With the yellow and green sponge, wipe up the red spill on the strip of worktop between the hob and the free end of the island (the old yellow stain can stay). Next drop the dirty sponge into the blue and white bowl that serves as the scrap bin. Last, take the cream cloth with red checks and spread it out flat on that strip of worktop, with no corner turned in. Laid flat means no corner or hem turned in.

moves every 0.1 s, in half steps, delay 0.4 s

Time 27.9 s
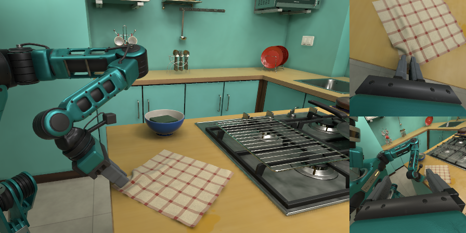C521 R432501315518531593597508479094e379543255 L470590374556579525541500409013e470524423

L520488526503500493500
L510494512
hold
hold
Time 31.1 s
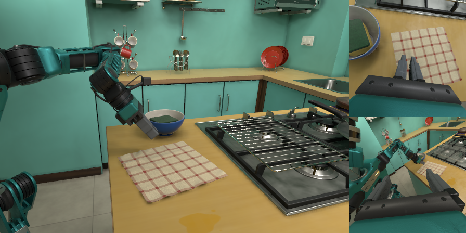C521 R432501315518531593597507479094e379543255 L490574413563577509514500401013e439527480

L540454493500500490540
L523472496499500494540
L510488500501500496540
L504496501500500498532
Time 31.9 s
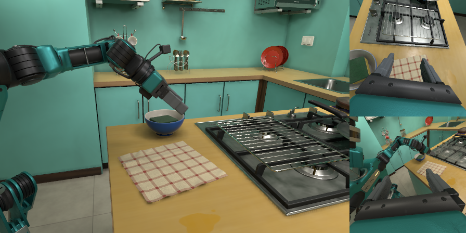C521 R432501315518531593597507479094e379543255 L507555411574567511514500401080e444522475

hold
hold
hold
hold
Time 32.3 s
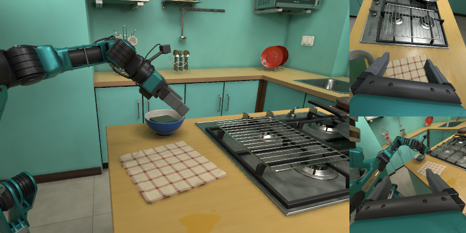C521 R432501315518531593597507479094e379543255 L507555411574567510514500401094e444522475

hold
hold
hold
hold
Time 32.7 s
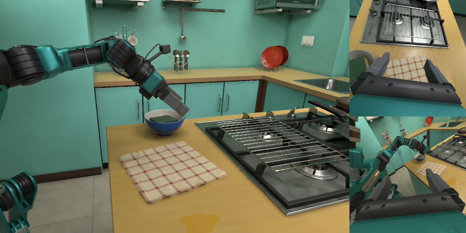C521 R432501315518531593597507479094e379543255 L507555411574567510514500401094e444522475

hold
hold
hold
hold
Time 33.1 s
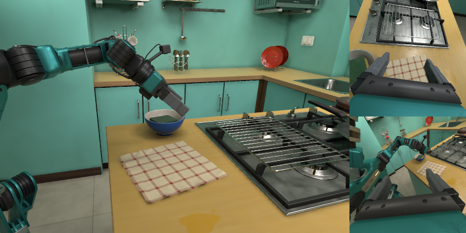C521 R432501315518531593597507479094e379543255 L507555411574567510514500401094e444522475

hold
hold
hold
hold
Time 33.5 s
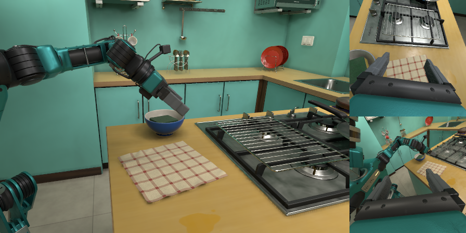C521 R432501315518531593597507479094e379543255 L507555411574567510514500401094e444522475

done
